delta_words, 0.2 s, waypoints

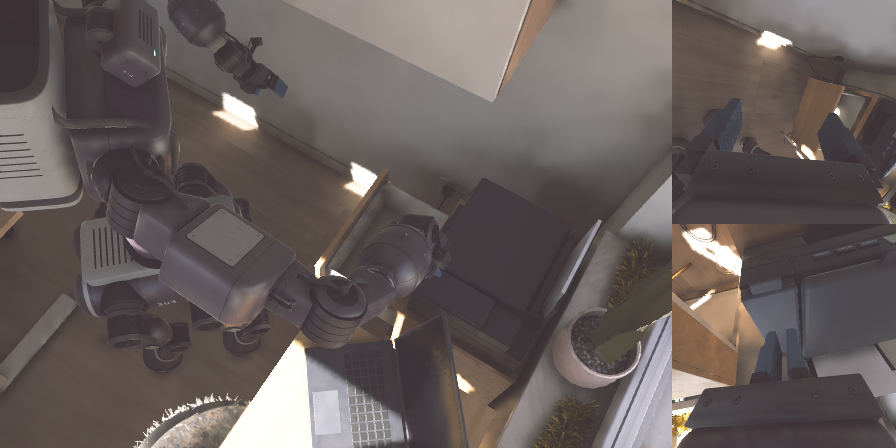R 218 1359 543, 32 94 -9, 52 -10 85, 10. L -207 1467 1141, 51 86 4, 79 -45 -42, 94. Camera 1825, -1 90 43, 100 1 0

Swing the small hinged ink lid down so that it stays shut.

R left 31 up 29 away 20 tipaway 0 open 33 L down 2 tipaway 0
